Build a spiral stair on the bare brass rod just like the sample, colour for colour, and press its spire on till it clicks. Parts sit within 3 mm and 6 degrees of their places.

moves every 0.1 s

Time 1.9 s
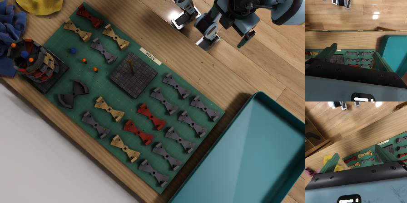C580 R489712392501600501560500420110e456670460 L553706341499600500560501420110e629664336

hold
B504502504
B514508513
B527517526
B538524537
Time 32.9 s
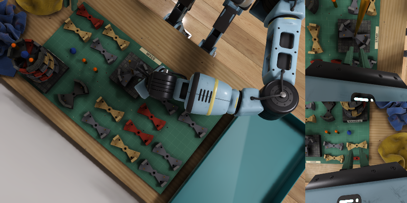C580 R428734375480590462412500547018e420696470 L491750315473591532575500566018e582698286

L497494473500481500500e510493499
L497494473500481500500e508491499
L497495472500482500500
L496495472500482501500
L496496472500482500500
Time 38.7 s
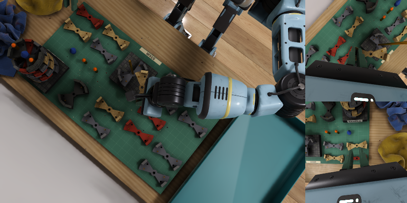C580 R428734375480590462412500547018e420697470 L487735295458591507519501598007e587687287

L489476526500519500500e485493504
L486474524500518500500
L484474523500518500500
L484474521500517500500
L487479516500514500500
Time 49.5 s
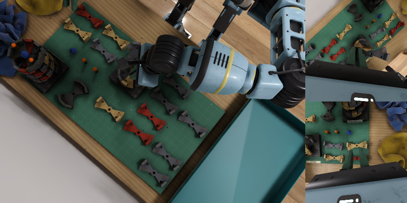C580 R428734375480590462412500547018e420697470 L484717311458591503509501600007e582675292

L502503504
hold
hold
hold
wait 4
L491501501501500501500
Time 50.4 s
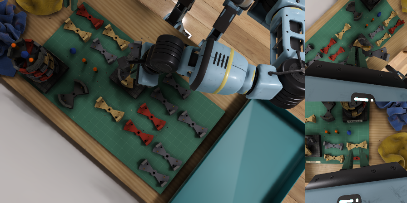C580 R428734375480590462412500547018e420697470 L484717311459591504510500600007e582675292

L483503501501499502500
L486504501
L493505500
L498508500
L500511500
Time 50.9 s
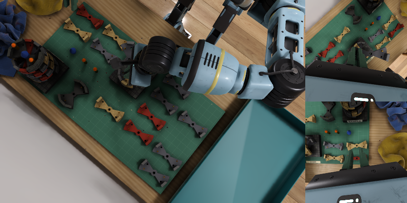C580 R428734375480590462412500547018e420697470 L479720312457590504509500600007e577677293

L501508500
hold
hold
L500517500
L500535500
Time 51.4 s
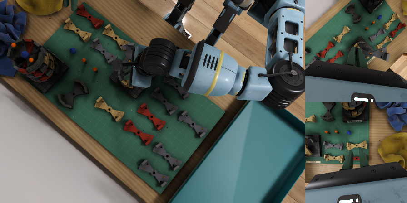C580 R428734375480590462412500547018e420697470 L479722311457590504509500600007e578679292

L500544500
L500542500
L500542500e498516496
L501540500e498514497
L501531500
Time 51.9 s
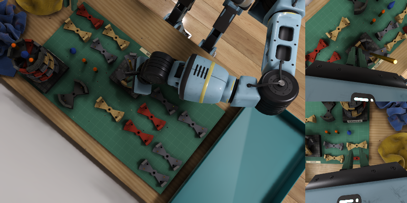C580 R428734375480590462412500547018e420696470 L479747311457590504509500600007e577688289

L500520500
L500512500
L500510500
L500506500
hold
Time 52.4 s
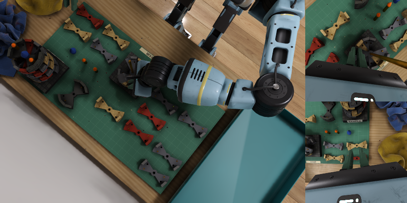C580 R428734375480590462412500547018e420697470 L479754311457590504509499600007e576692289

hold
L500500500500500500500
hold
hold
hold
L500500500500500500511
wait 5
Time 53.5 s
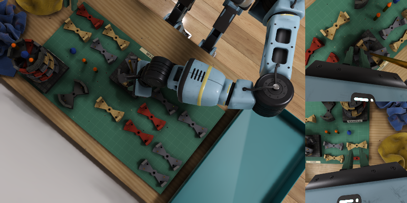C580 R428734375480590462412500547018e420697470 L479754311457590504509499600018e576692289

L502492500
L505484498500499500500
L513486488500493500500
L521494478500487499500
L524500471500483499500
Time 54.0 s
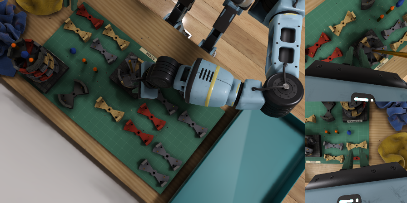C580 R428734375480590462412500547018e420697470 L484749306457590500499499600018e582690288

L523503470500482500500e524497497
L523505470500482500500e522497498
L523505470500482499500
L523506470500482499500
L523507470500482500500
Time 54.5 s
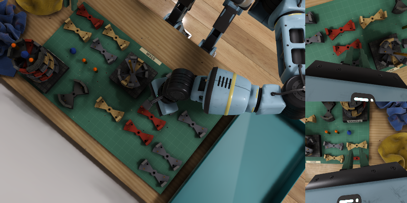C580 R428734375480590462412500547018e420696470 L497752290460590485465500594018e594689286

L523508471500482500500
L523509473500483499500
L518508478500487499500e511501500
L512506485500491500500e505498501
L506503492499495500500e503498501
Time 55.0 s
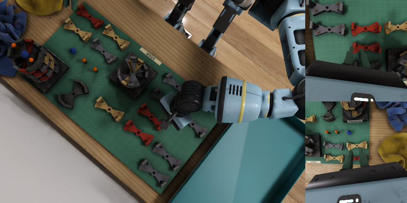C580 R428734375480590462412500547018e420697470 L507756277466591475441500581018e602691286

Le500501500
hold
hold
hold
hold
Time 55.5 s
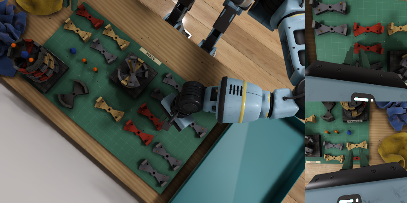C580 R428734375480590462412500547018e420697470 L508756277466590474440500580018e602691286

L498505499
L496511497
L495516496
L494518495
L495516496
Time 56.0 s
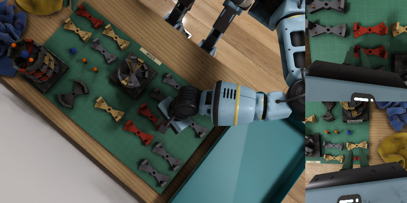C580 R428734375480590462412500547018e420697470 L505763275466591474440500580018e599694285

L496512497
L498506498
hold
hold
L500500500501500500482
hold
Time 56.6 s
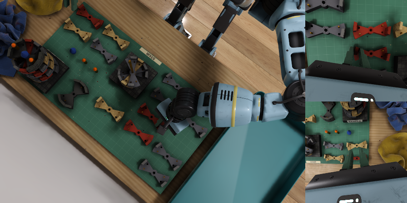C580 R428734375480590462412500547018e420697470 L505765274466591475440500580014e598696285

hold
hold
hold
hold
L500491501
L500480503
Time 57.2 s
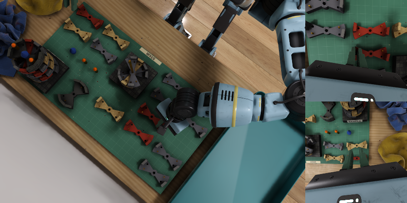C580 R428734375480590462412500547018e420697470 L505763275466591475440500580007e598695285

L500467510500501500500e503482503
L500459518500502500500
L500456525500503500500
L501458529500504500500
L501458530500505500500
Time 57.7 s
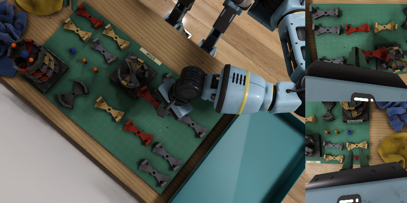C580 R428734375480590462412500547018e420697470 L505741286464590476445500583007e600685287

L501458530501505500500e500478507
L500458531501504500500e499476508
L500458531500504500500e497478508
L496461532500505499500
L489466533501505499500e481488505
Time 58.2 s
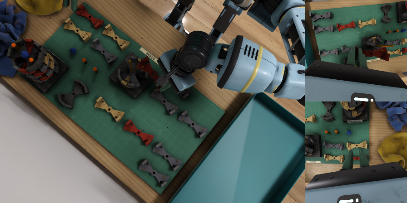C580 R428734375480590462412500547018e420697470 L504719303463591480452500588007e599674291

L477479532501505500500
L468493529500506500500
L469503521500505500500
L477506512
L489504504500501501500
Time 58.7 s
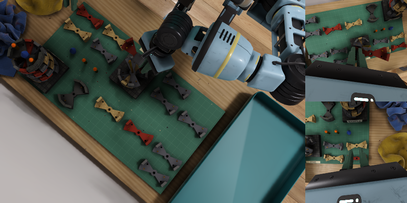C580 R428734375480590462412500547018e420697470 L491717315462591483459500591007e583671294

L497502501
hold
hold
hold
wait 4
L492501495500500501500
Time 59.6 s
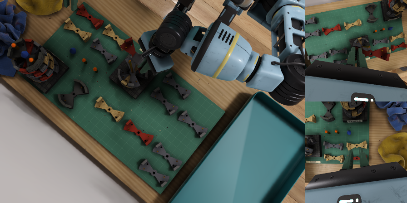C580 R428734375480590462412500547018e420697470 L490717315462591483459500591007e582672294

L484502491500499502500
L487504493
L494506497
L498509500
L500510500
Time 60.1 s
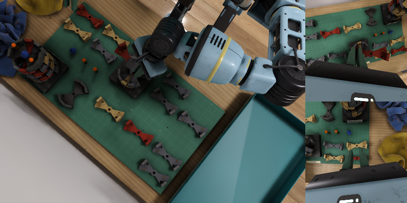C580 R428734375480590462412500547018e420697470 L485720312460590483458499591007e579674293

L500507500
hold
hold
hold
L500516500
L500533500e498511496
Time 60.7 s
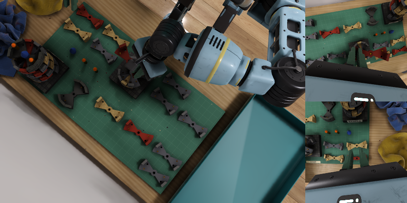C580 R428734375480590462412500547018e420697470 L485724312460590482458499591007e579676293

L500540500
L500538500
L500539500
L501537500
L500528500
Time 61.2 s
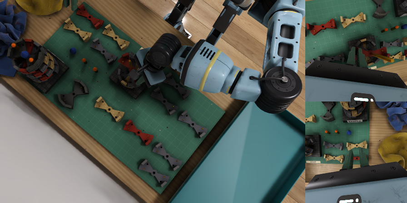C580 R428734375480590462412500547018e420697470 L485743312460590483458499591007e577685290

L500519500
L500513500e497504500
L500510500e499501500
L500505500
hold
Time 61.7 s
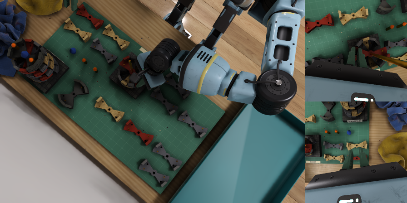C580 R428734375480590462412500547018e420697470 L485752312460590483458499591007e576688289

hold
hold
L500502500500500499511
hold
hold
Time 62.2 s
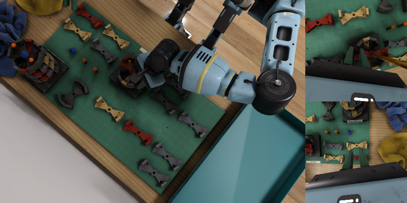C580 R428734375480590462412500547018e420697470 L485753312460590483458499591018e576688290

hold
hold
hold
L502489501
L506479502
L518475501500496500500
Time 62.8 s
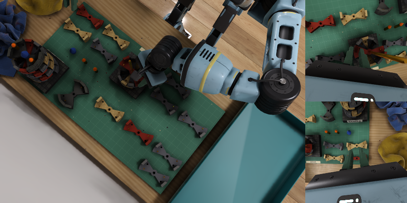C580 R428734375480590462412500547018e420697470 L487748313460590483458499591018e577686290

L530481499500493500500
L535505498500492499500
L533529497500492498500e519509494
L526533498500494499500e514511495
L518524499500496499500
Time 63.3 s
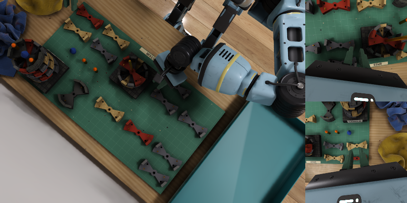C580 R428734375480590462412500547018e420696470 L504754312464590477446500584018e588686287

L510513500
hold
L500500500500500500500
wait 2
L498506498
L497512496
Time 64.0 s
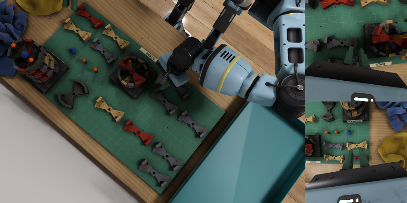C580 R428734375480590462412500547018e420696470 L505756311465591477445500584018e589689287

L496516495
L494516495
L494515496
L496512497
L498507498
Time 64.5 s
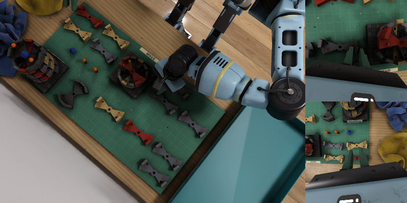C580 R428734375480590462412500547018e420696470 L502764309465591477445500584018e587694286

hold
hold
L500499500500499500482
hold
L500500500500500500500
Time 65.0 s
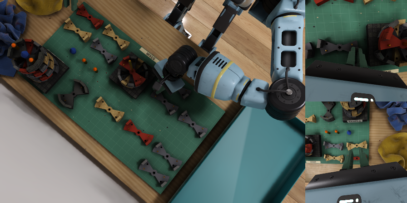C580 R428734375480590462412500547018e420696470 L502765309465591477444500583008e586694286

hold
hold
hold
L500490501e502490501
L499478502500499500500
L495464504500497500500
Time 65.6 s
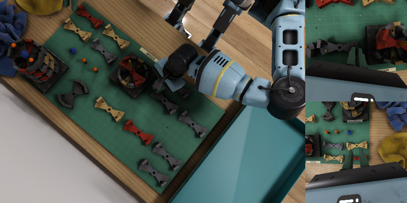C580 R428734375480591462412500547018e420697470 L502761309465591476444500583007e587691287

L492454507500496500500
L489449510500494500500e489469510
L487449511500493500500
L486449511500493500500
L487449512500492500500
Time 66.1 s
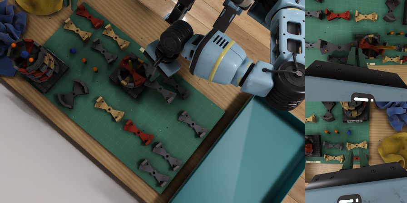C580 R428734375480590462412500547018e420697470 L496734314468591473436500576007e581676292

L486451513500492500500
L482454516500492500500e479472520
L474465522500492500500e468475525
L467476529500492500500e460481528
L464490532500492500500e455489530
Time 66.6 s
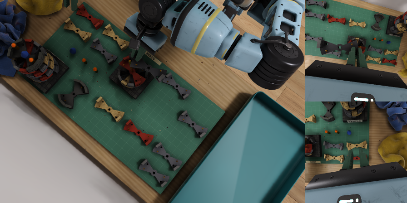C580 R428734375480590462412500547018e420697470 L484713325472591468424500565007e566663304

L465499532500493500500e457494530
L475510523500494500500
L487515511500496501500
L496512503500498501500
hold
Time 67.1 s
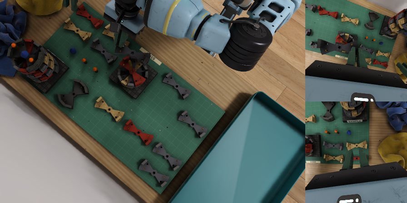C580 R428734375480590462412500547018e420696470 L473716335476591466419500558007e552663313

L500500500
hold
hold
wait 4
L496501492
L492502485499501500500
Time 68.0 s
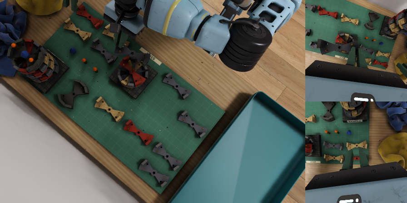C580 R428734375480590462412500547018e420696470 L472717334475591466418500558007e552664313

L493504487
L497506494
L500509499
L500511500
L500507500
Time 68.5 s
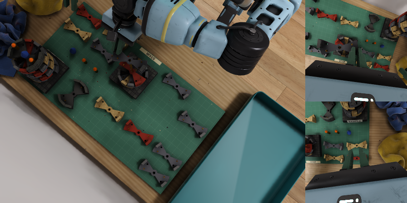C580 R428734375480590462412500547018e420696470 L470721331475590465419500559007e551666311

hold
hold
hold
L500515499
L500530499
